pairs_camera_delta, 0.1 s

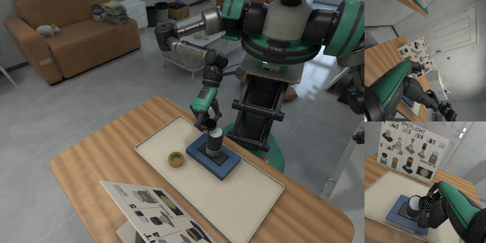R 98 17 686, 27 82 51, -72 52 -46, 25, tips 16 20 107, 16 75 107, 6 45 63, -10 42 56, -22 42 51. L 434 -23 469, -94 -33 13, 35 -86 38, 96, tips 15 12 123, 21 -106 124, 4 -106 125, -13 -107 122, -28 -104 102. Base. Camera 667, -3 -70 -71

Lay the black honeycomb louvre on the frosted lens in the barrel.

R: position x=+14 y=+11 z=-7 rotation rx=+3.1 ry=-2.3 rz=+2.2 grip=-15 thumb thumb_x=+0 thumb_y=+7 thumb_z=-1 index index_x=+1 index_y=-8 index_z=-2 middle middle_x=+0 middle_y=-1 middle_z=+1 ring ring_x=+0 ring_y=+0 ring_z=+0 little little_x=+0 little_y=+0 little_z=+0 | L: position x=+0 y=+0 z=+0 | base forward=+0 left=+0 turn_left=+0.0
